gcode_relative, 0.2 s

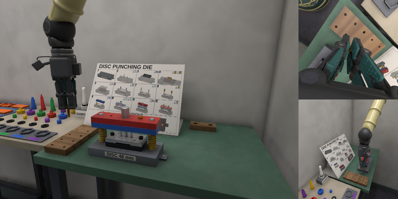R 580 -113 954, 0 1 -100, 98 21 0, 7. Base. Camera 21 -428 1114, 97 8 -24, 8 -100 0

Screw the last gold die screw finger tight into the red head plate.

G91 G1 X-2.4 Y-24.3 Z10.0 A0.0 B-0.1 C15.8 S0.0
